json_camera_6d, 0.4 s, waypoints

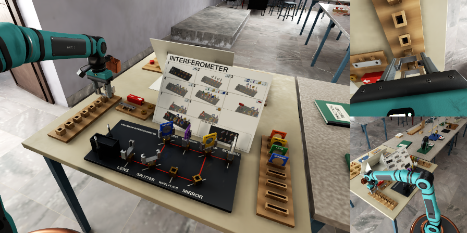R -344 -112 986, -3 79 61, -91 -27 30, 61. Base. Camera 580, 3 -79 -61
{"arm": {"position": [-0.344, -0.112, 0.986], "rotation": [-0.403, 0.545, -0.735, -0.915, -0.270, 0.301], "gripper": 0.061}, "base": [0.000, 0.000, 0.000]}

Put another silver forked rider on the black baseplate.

{"arm": {"position": [-0.344, -0.121, 0.978], "rotation": [-0.403, 0.545, -0.736, -0.915, -0.270, 0.301], "gripper": 0.051}, "base": [0.000, 0.000, 0.000]}
